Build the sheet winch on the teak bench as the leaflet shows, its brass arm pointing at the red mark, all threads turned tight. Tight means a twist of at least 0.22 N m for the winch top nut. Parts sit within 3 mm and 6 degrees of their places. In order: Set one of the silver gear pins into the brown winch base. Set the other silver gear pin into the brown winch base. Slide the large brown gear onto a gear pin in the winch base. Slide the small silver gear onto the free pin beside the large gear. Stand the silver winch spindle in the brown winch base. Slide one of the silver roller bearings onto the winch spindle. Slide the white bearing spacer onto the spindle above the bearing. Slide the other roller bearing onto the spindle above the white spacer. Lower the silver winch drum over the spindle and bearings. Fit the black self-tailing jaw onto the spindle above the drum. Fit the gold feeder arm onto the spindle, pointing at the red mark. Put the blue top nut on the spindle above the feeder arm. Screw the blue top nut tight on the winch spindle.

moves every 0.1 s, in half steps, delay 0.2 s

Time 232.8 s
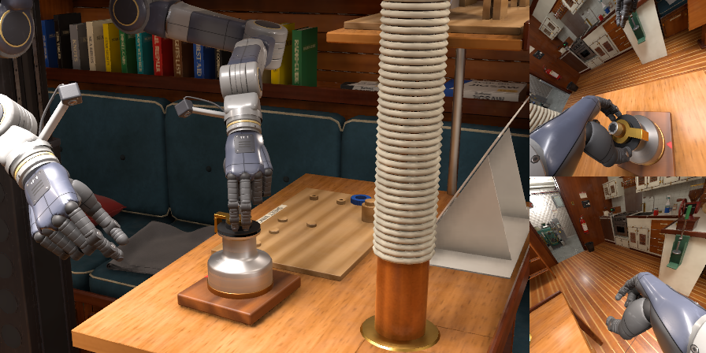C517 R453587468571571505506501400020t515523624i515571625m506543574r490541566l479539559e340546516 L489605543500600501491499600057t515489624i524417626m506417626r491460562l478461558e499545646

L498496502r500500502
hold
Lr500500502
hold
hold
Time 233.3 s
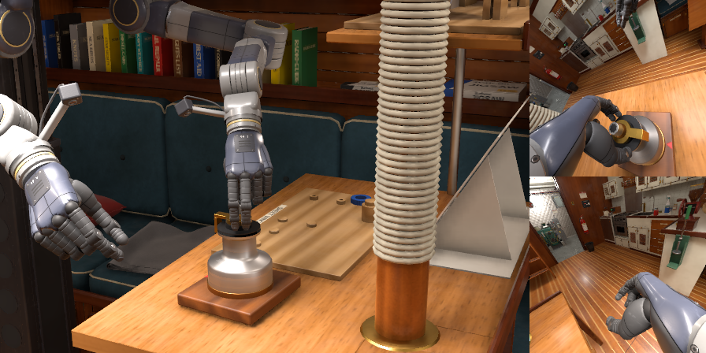C517 R453587468571571505506501400020t515523624i515571625m506543574r490541566l479539559e340546516 L489604543500600501491499600058t515489624i524417626m506417626r491460566l478461559e499545646

L512474507500496500500t500503500i500498500m500498500
L527446516500488500500
L542428535500476500500t500502500
L554426555500464500500e519454547
L559442574500454500500e518460561
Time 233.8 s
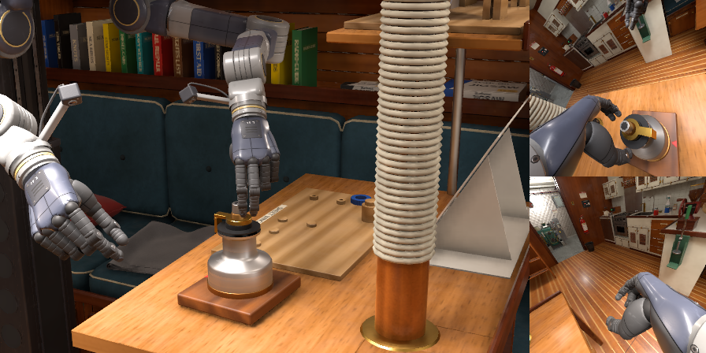C517 R453587468571571505506501400020t515523624i515571625m506543574r490541566l479539559e340546516 L495595546500600501481499598062t515492624i524415626m506415626r491460566l478461559e501541650

L556462589500450500500e514470571
L550482597500446500500e508484572
L546496599500446500500e502494566
L544508599500446500500e498500566
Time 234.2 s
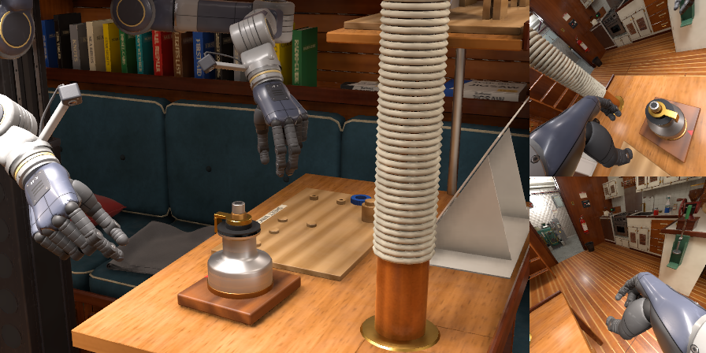C517 R453587468571571505506501400020t515523624i515571625m506543574r490541566l479539560e340546516 L507586564500600500446500584062t515491624i524415626m506415626r491460566l478461559e504534665

L542516602502446500500e496504562
L540520602502446500500e494506559
L540524602500446500500e490512559
L540528602500446500500e487516553
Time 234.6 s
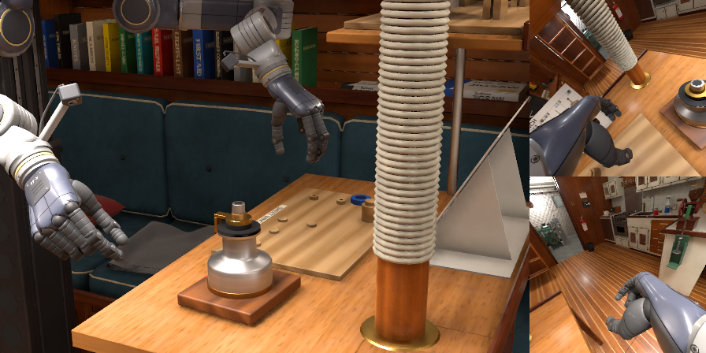C517 R453587468571571505506501400020t515523624i515571625m506543574r490541566l479539559e340546516 L517588586500600500417500555062t515491624i524415626m506415626r491460566l478461559e504534680

L540530600502446502500e487516547
L540534600502446502500e485518545
L540536598500448500500e483518543
L538540598500448500500
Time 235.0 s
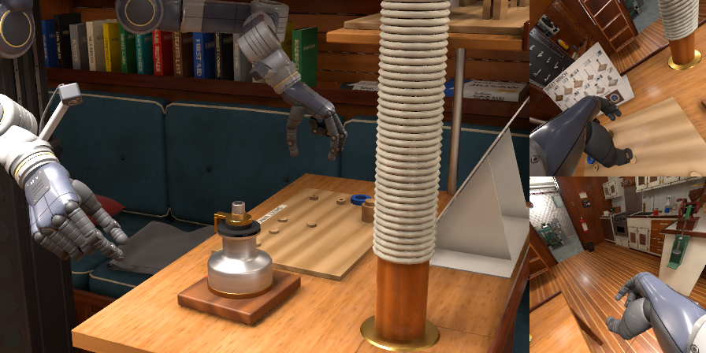C517 R453587468571571505506501400020t515523624i515571625m506543574r490541566l479539560e340546516 L526595608499600500401499517062t515491624i524415626m506415626r491460566l478461559e500538692

L538544598502448500500
L538546596502448500500e482526527
L538548594500448500500e482522525
L538550594500448498500e481526521
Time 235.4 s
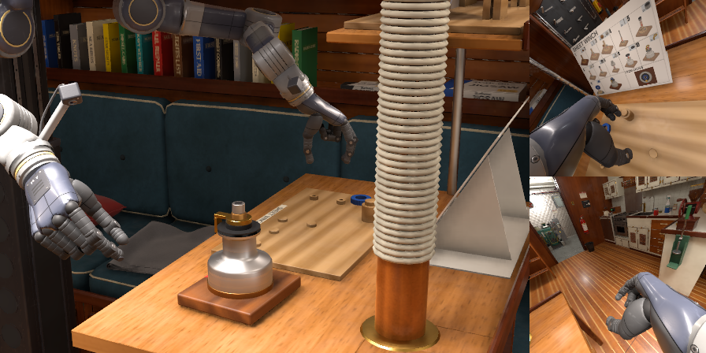C517 R453587468571571505506501400020t515523624i515571625m506543574r490541566l479539559e340546516 L535605629499600500403499477062t515491624i524415626m506415626r491460566l478461559e496544700

L538552592502448500500e483530515
L540556590502450500500e486532507
L537556584500450500500e488532501
L532550570500456500500e494528492
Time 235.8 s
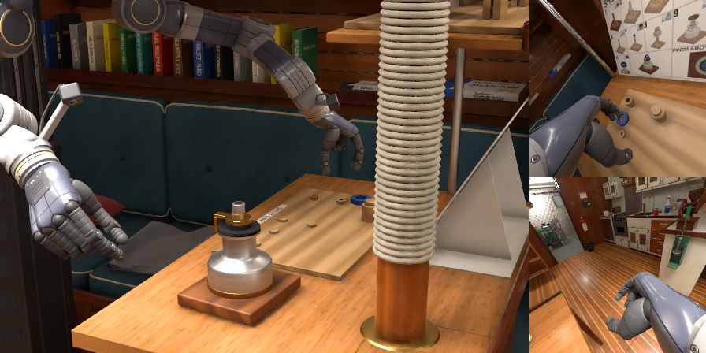C517 R453587468571571505506501400020t515523624i515571625m506543574r490541566l479539559e340546516 L544617649499600500419499441062t515491624i524415626m506415626r491460566l478461559e492550704

L527542552500464498500e499522486
L520534535502474498500
L513528521502482500500
L509520511500488500500
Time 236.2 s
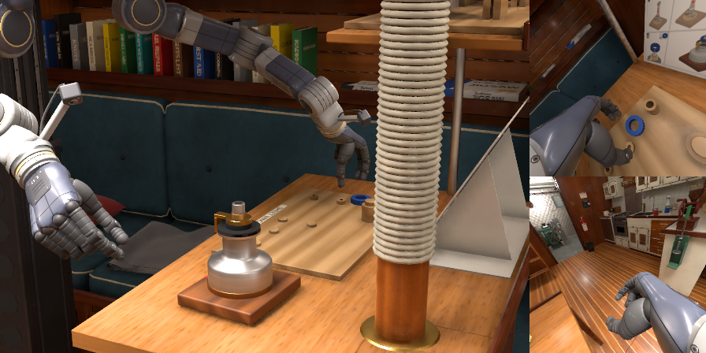C517 R453587468571571505506501400020t515523624i515571625m506543574r490541566l479539559e340546516 L551627661500600500439500421062t515491624i524415626m506415626r491460566l478461559e491556703

L504514504500492498500
L500508502
hold
hold
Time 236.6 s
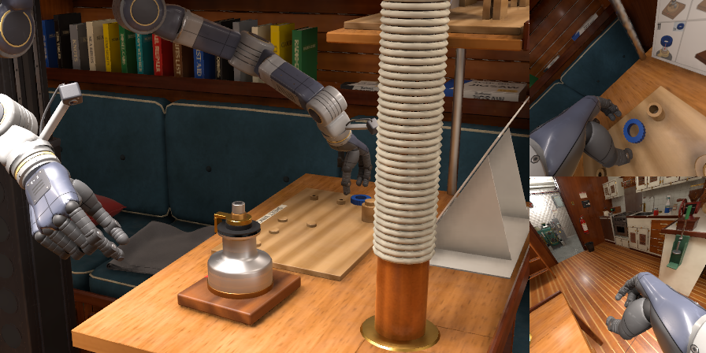C517 R453587468571571505506501400020t515523624i515571625m506543574r490541566l479539560e340546516 L552630663500600500444500417062t515491624i524415626m506415626r491460566l478461559e491558700

hold
hold
hold
L500498498
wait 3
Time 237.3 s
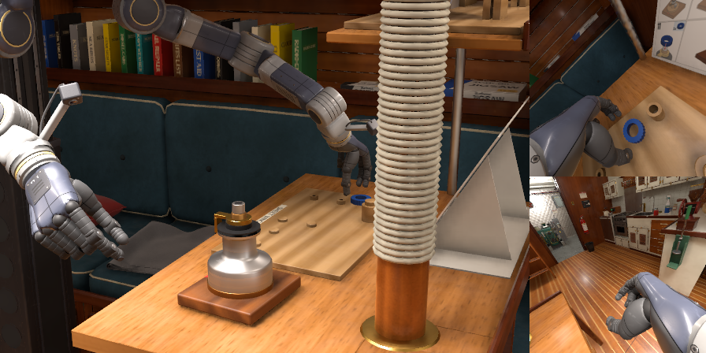C517 R453587468571571505506501400020t515523624i515571625m506543574r490541566l479539560e340546516 L552630662500600500444500417062t515491624i524415626m506415626r491460566l478461559e491558700

L504510498
L512522493
L512524493
L510518493
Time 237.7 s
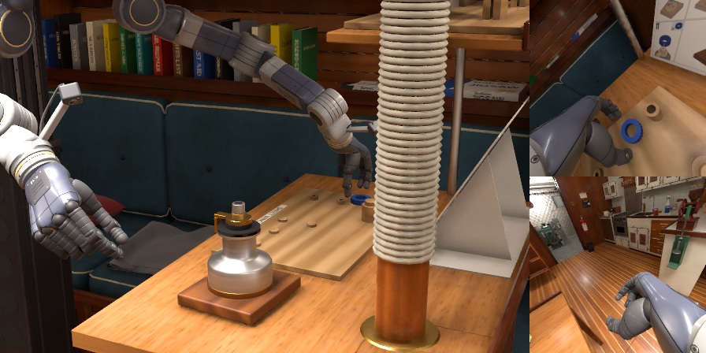C517 R453587468571571505506501400020t515523624i515571625m506543574r490541566l479539560e340546516 L554633661500600500444500417062t515491624i524415626m506415626r491460566l478461559e492559698

L508512496
L506508498498500500500
L502504500
L498502502
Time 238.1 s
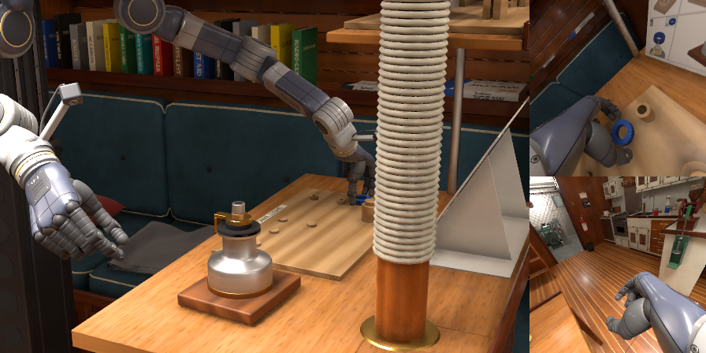C517 R453587468571571505506501400020t515523624i515571625m506543574r490541566l479539559e340546516 L556636660500600500444500417062t515491624i524415626m506415626r491460566l478461559e492560695

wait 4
Lm500500499
L498502502
hold
L498500502
Lm500500501
Lt500495500i500503500m500504501
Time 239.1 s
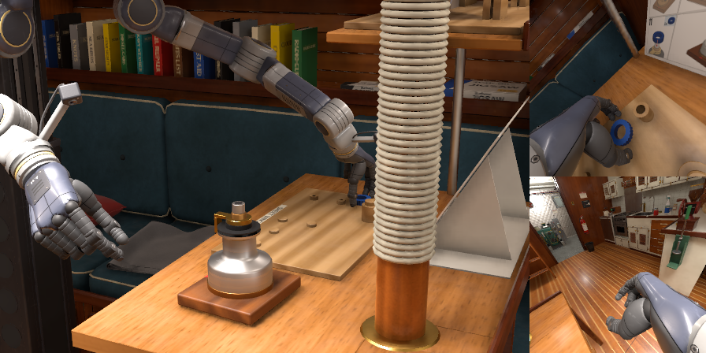C517 R453587468571571505506501400020t515523624i515571625m506543574r490541566l479539560e340546516 L556637660500600500444500417062t515492624i524415626m506415625r491460566l478461559e492560695

Li500504499
Lt500495500i500504500m500505500
Lt500496500i500505500m500505500
Lt500496500i500505500m500505500
Lt500496500i500505500m500505500
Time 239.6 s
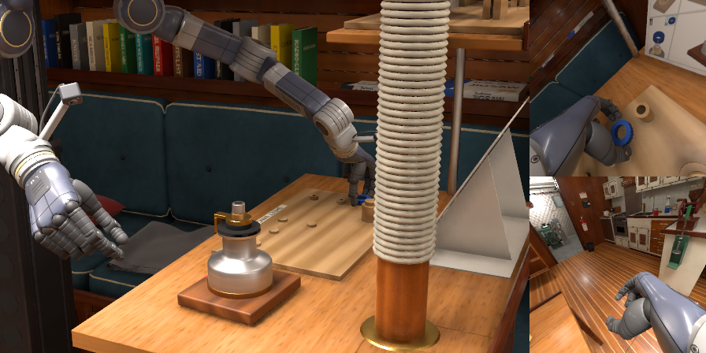C517 R453587468571571505506501400020t515523624i515571625m506543574r490541566l479539560e340546516 L556636660500600500444500417052t515486624i524420625m506419625r491460566l478461559e492560695

Lt500496500i500505500m500505500
Lt500496500i500505500m500505500
Lt500496500i500505500m500505500
Lt500501500i500501500m500505500
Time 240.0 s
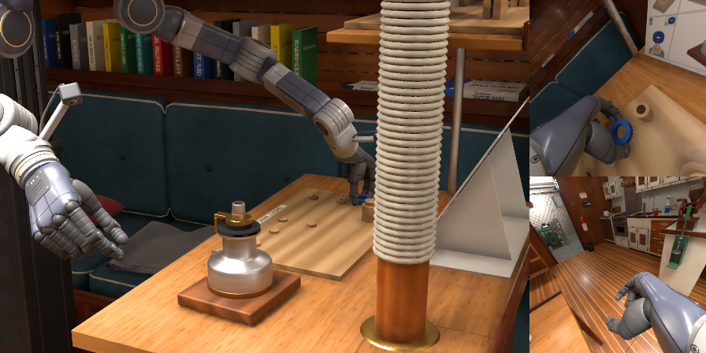C517 R453587468571571505506501400020t515523624i515571625m506543574r490541566l479539559e340546516 L556636660500600500444500417042t515482624i524426625m506424625r491460566l478461559e492560695

Lt500497500i500502500m500501500
Lt501489498i499505499m500504499r499500498l501499499
Lt501480496i499509498m500507498r500500497l501499497
Lt501479495i499510498m500509497
Lt501479496i499512498m500510497r500500497l501500497
Lt502480496r500500497l500500498
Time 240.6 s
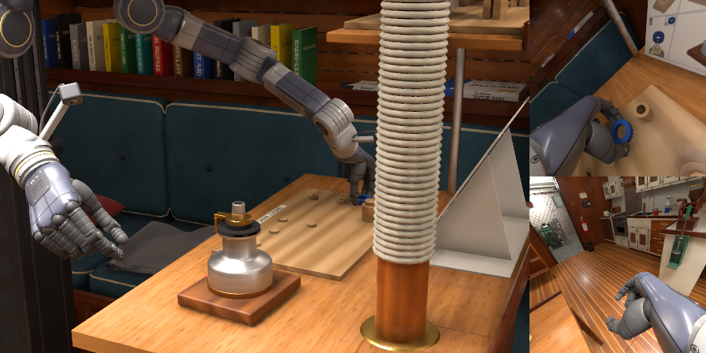C517 R453587468571571505506501400020t515523624i515571625m506543574r490541566l479539560e340546516 L556636660500600500444500417039t515480624i524427625m506426625r490460564l479460557e492560695

Ll500500498
Lr500500497l500500498
hold
L498498502r500499497l500499498
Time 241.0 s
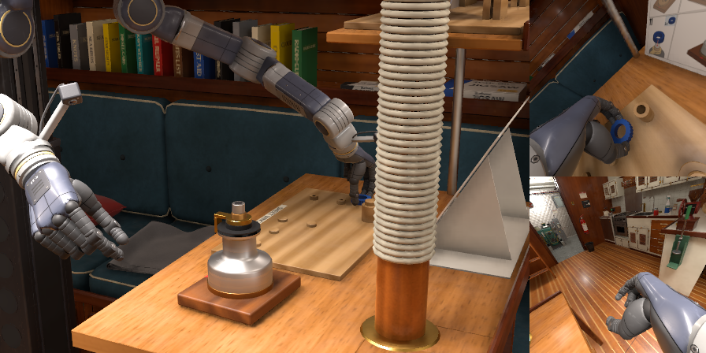C517 R453587468571571505506501400020t515523624i515571625m506543574r490541566l479539559e340546516 L556636660500600500444500417038t515480624i524427626m506426625r490460560l479460554e492560695

L498484500500502500500e504488504
L494468496500504500500e506480508
L484450475500512500500t502486497i499508498m500507498r499499498l500499498
L473440448500520500500
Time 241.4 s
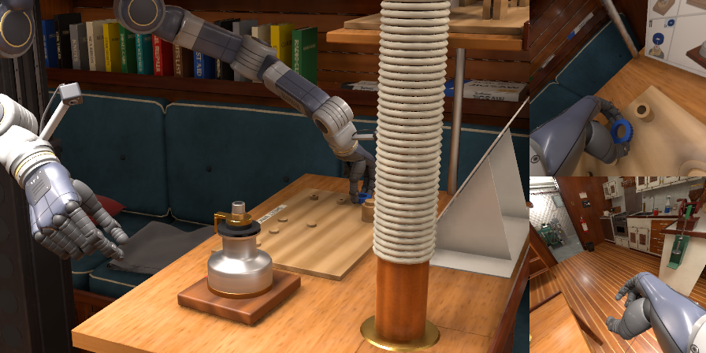C517 R453587468571571505506501400020t515523624i515571625m506543574r490541566l479539559e340546516 L555633659500600500443500418038t515480624i524427626m506427625r491459558l479459552e493558696

L467442420500524500500e517478483
L462452400500528500500t501483497i499509498m500508498r500498499e524480462
L461460392500528500500t501482496i498510498e523486450
L461466390500528502500e522488442
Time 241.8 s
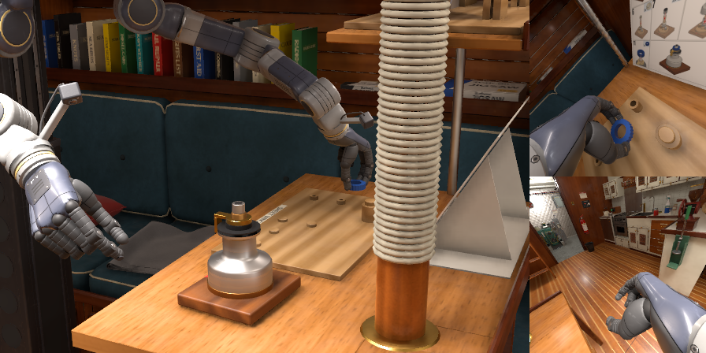C517 R453587468571571505506501400020t515523624i515571625m506543574r490541566l479539560e340546516 L549621643500600500429500429038t515480624i524427625m506427625r490458556l478459551e496554693

L461470390500528500500t501484497i499509498m500507498e522488435
L459472392500528500500t501486497i499508498e518490431
L455470393500528500500e514490429
L451468395498528500500i499508499e510490429
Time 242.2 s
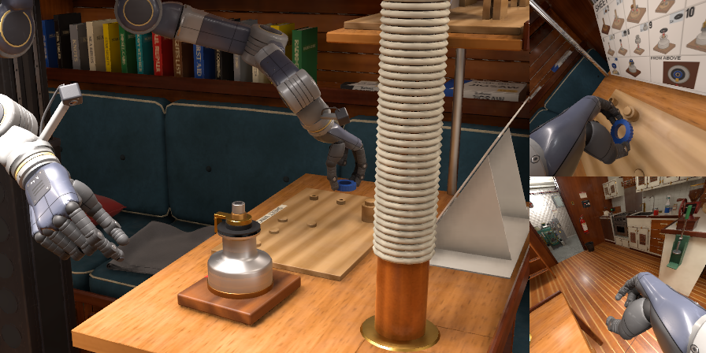C517 R453587468571571505506501400020t515523624i515571625m506543574r490541566l479539559e340546516 L540615618500600500416500446038t515480624i524427625m507427625r490457555l478459551e500551679

L448468397498528500500e508484427
L444468399500526500500e503484426
L440466402500526500500e499482424
L436464404498528500500e493486424
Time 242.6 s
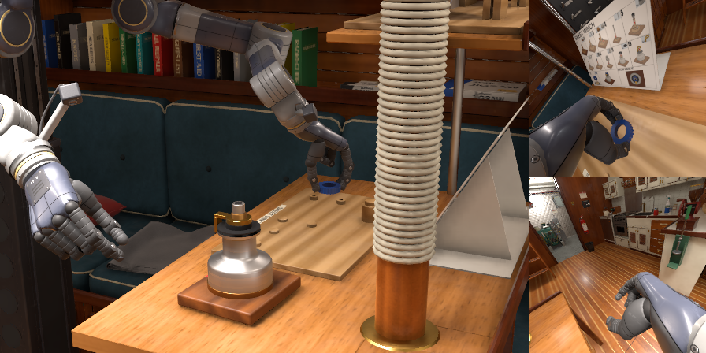C517 R453587468571571505506501400020t515523624i515571625m506543574r490541566l479539559e340546516 L529608595500600500406500465039t515481624i524427626m507427625r490457555l478459551e502548663

L434462406498528500500e489484427
L430462410500526500500e485480425
L428462412500526500500e481480427
L427464414498526500500e478478429
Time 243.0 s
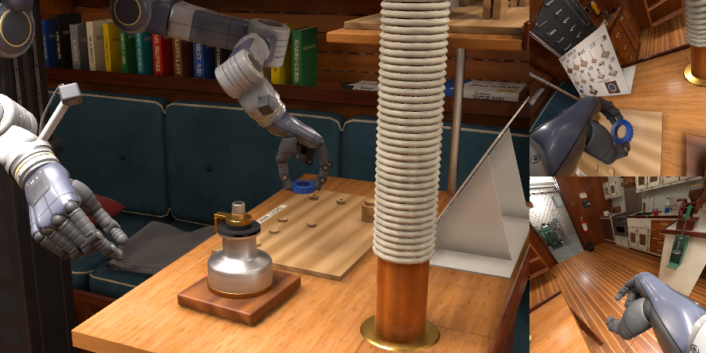C517 R453587468571571505506501400020t515523624i515571625m506543574r490541566l479539559e340546516 L514600573500600501401500485039t515481624i524427626m507427625r490457555l478459551e500544646

L427466414498526500500
L427470416498526500500
L438480430500524500500
L451490447500520500500e473488456
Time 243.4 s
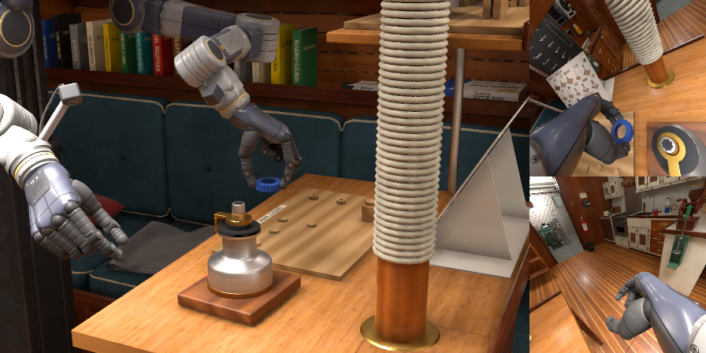C517 R453587468571571505506501400020t515523624i515571625m506543574r490541566l479539559e340546516 L498593553500600500400500505039t515481624i524427626m507427625r490457555l478459551e493540631

L466498462498516500500
L476506475498512500500
L485512487498508500500
L492512497500504500500
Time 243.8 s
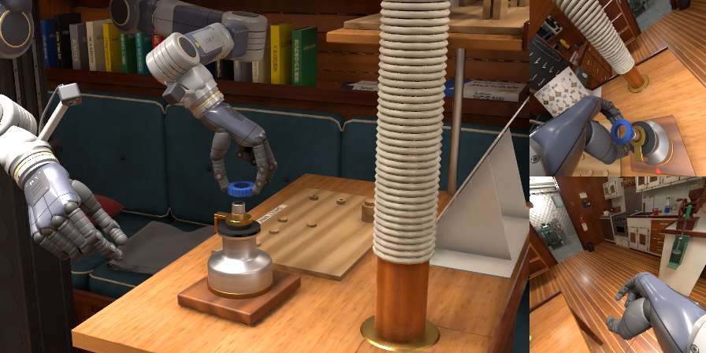C517 R453587468571571505506501400020t515523624i515571625m506543574r490541566l479539559e340546516 L489592544500600500402500517039t515481624i524427626m507427625r490457555l478459551e488539623

L496508500500502500500
hold
hold
hold
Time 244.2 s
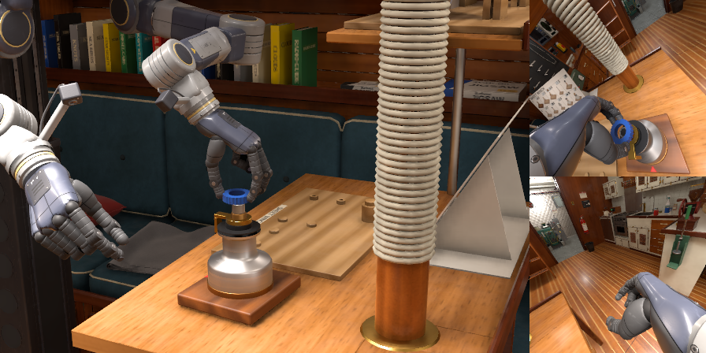C517 R453587468571571505506501400020t515523624i515571625m506543574r490541566l479539560e340546516 L488594543500600500402500519039t515481624i524427626m507427625r490457555l478459551e488540623

hold
hold
L500496504
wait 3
L498498504498500500500
L500500504m499506498
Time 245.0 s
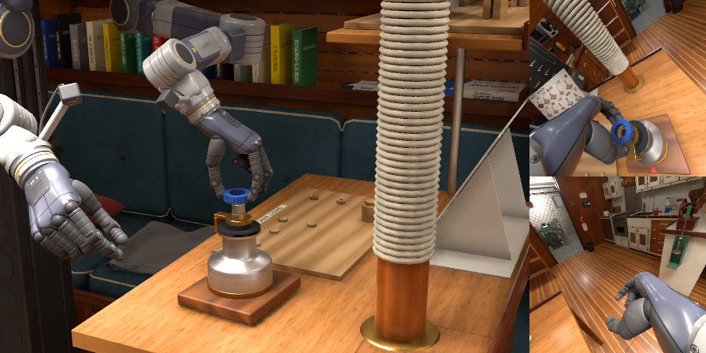C517 R453587468571571505506501400020t515523624i515571625m506543574r490541566l479539559e340546516 L489594543500600500402500519039t515481624i524427626m507427625r490457555l478459551e488540623

L500508504498500502500
L500514504
L500516504
L498518504
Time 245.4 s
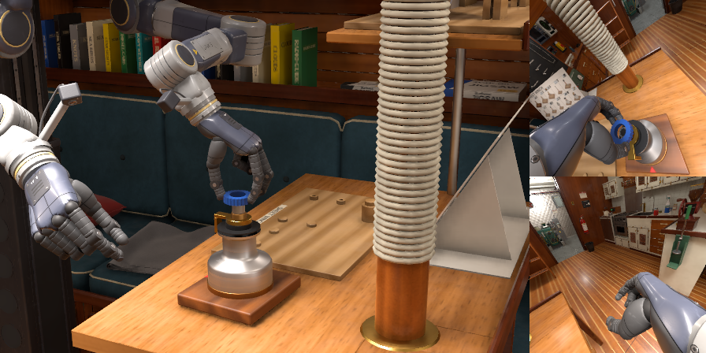C517 R453587468571571505506501400020t515523624i515571625m506543574r490541566l479539559e340546516 L489596543499600499402499519038t515481624i524427626m506427625r490457555l478459551e488541624

L498518502
L498516502
L498510502
L500504504
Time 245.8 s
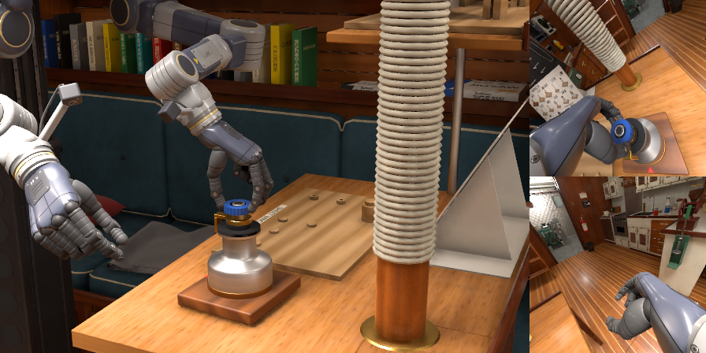C517 R453587468571571505506501400020t515523624i515571625m506543574r490541566l479539559e340546516 L489600543499600499402499519038t515481624i524427626m506427625r490457555l478459551e488543624

L498502504
Lt501485497i499509498m501506499
hold
hold
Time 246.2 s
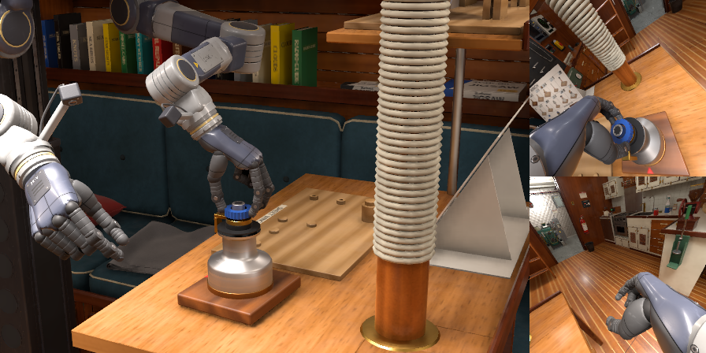C517 R453587468571571505506501400020t515523624i515571625m506543574r490541566l479539560e340546516 L489601543499600499402499519038t515480624i524427626m506427625r490457555l478459551e488544624

hold
L498498502500526498500e515492519
L498498502502556498500
L498498504502580500500
L498498504500594500500e543496575
L496498504498596500500t502485497m500507498
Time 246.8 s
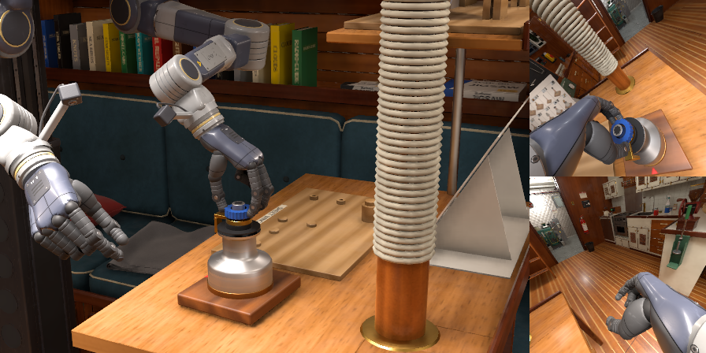C517 R453587468571571505506501400020t515523624i515571625m506543574r490541566l479539559e340546516 L489601543500600500411500546038t515480624i524427625m506426625r490457555l478459551e493543632

L496498504500592500500t502482497i498511498m500508498e528484558
L496498504500584502500t502480496i498512498m500509498
L496498504498576502500i498513497m500510497
L496498504498570502500
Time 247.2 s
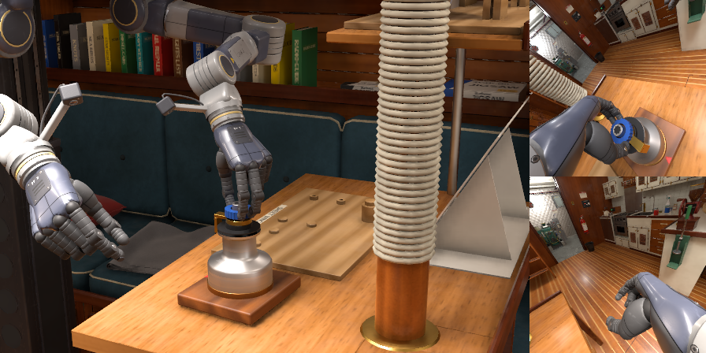C517 R453587468571571505506501400020t515523624i515571625m506543574r490541566l479539559e340546516 L489601543500600501462500593038t515479624i524427626m506426625r490457555l478459551e500541644

L498498504500570500500
L498498504500570500500e491520485
L496498504500572500500
L498498504500578500500
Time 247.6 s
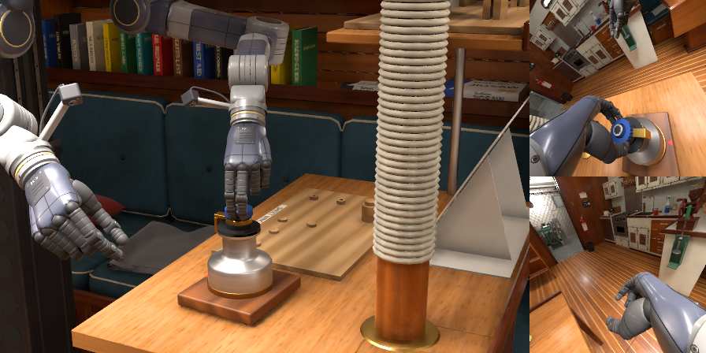C517 R453587468571571505506501400020t515523624i515571625m506543574r490541566l479539559e340546516 L489601543500600500516500599038t515479624i524427626m506426625r490457555l478459551e499545645

L500498504500586500500
L498498504500584500500
L498498504500574500500
L498498506500552500500
